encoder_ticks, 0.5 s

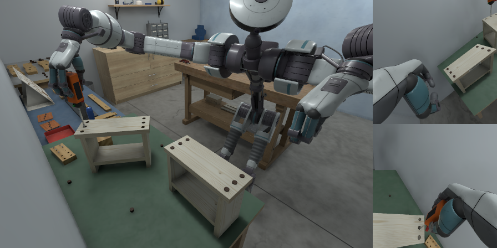R joints 129 63 -80 92 89 -73 9, 797 -383 379, 0 -2 -100, 93 36 -1, 36, tips 20 31 152, 30 87 154, 6 89 154. L joints 137 84 -83 130 88 -76 33, 562 341 355, 1 0 -100, -97 26 -1, 6, tips 24 -39 133, 26 -78 136, 9 -54 93. Torso joints 421. Base. Camera 1047 360 646, -65 -54 -53, -64 77 0
3519,2762,1133,3090,3065,1219,2147,36,20,31,152,30,87,154,6,89,154,3604,3001,1101,3526,3045,1181,2427,6,24,-39,133,26,-78,136,9,-54,93,421,0,0,2048

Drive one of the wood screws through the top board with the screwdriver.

3510,2764,1129,3089,3064,1225,2146,21,24,54,147,30,75,151,6,79,152,3603,2997,1100,3524,3044,1180,2428,6,24,-39,133,26,-78,136,9,-54,93,421,0,0,2048
